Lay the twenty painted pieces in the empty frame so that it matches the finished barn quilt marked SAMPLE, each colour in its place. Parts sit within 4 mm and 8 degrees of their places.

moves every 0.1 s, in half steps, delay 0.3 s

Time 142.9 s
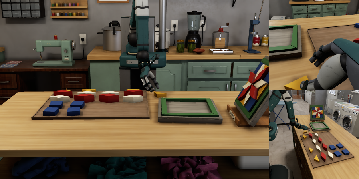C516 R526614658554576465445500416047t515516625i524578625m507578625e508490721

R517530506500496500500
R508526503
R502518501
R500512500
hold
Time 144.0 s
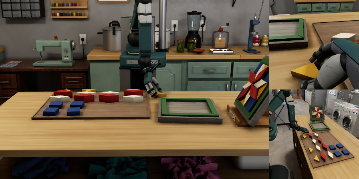C516 R531622660556576467450500414047t515516625i524577625m507578625e512497713

Rt500504500m500496500
Rt500504500i500495500m500496500
Rt500502499i500499500m499500500
Rt500504499m500499500
hold
Rt500505499i500497499m500498499
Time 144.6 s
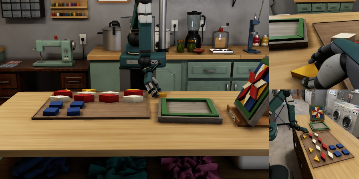C516 R531622660556576467450500414033t516523625i524570626m507571625e512497713

hold
hold
R502490501
R503476497
R511458483500498500500
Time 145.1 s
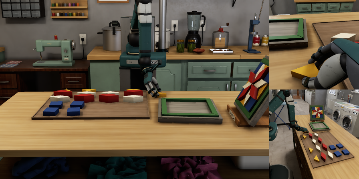C516 R531622660556576467450500414032t515523624i524569625m506572625e512497713

R523448461502496501500
R541452430502494501500
R555466403500492500500
R565482385500492500500
R568494382500492500500
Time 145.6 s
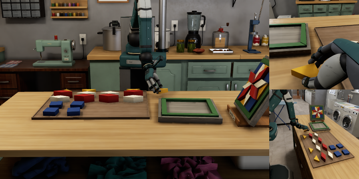C516 R535613654556576469451500413032t515524624i524569625m506572625e512490721

R569498380498492499500
R567500380498492499500
R564502383500494500500
R561506390500494500500
R551514408498496499500
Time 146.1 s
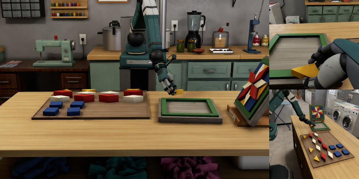C516 R553609623559576473458500409032t515524624i524569625m506572625e519500711

R537522428
R523524455
R509520480498500499500
R500512494
hold
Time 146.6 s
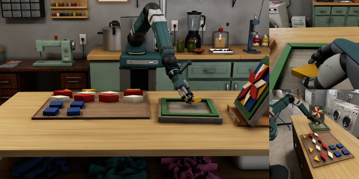C516 R567612600559577476462501408031t515524624i524569625m506572625e524514702

hold
hold
R500502500
R501506498
R501508498
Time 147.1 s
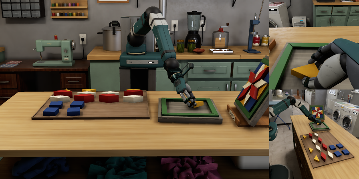C516 R568615597560576475462500408031t515524624i524569625m506572625e525518700

R501508498
hold
hold
hold
Rt500502500i499499500m500499500
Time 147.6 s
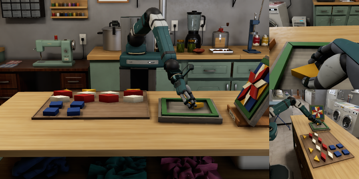C516 R568617596560576475462500408031t516524624i524569625m506572625e525519699

Rt499500500i500499500m500499500
Rt500498500i500502500m500502500
Rt500496500i500504500m500505500
Rt500493500i500508500m500507500
hold
Rm500502500
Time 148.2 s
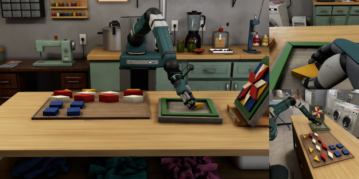C516 R568617597560576475462500408034t515522624i524570625m506572625e525519699

hold
hold
hold
R500484500
R496468501497500501500
R477452498483498500500
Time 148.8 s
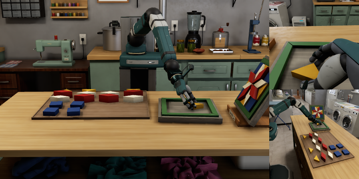C516 R568617597560576475462500408047t515516624i524578625m506578625e525519699

R460450494468498501500
R450484492459500502500
R451524495458500504500
R475544499473500503500
R503542503489498500500
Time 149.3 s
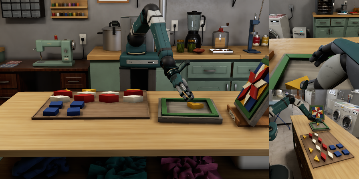C516 R561607595559570461463481409047t515516624i524578625m506578625e521515701

R527524508496496499500
R541510511498494499500
R548502509500492500500
R550500503500492500500
R549500499500492500500
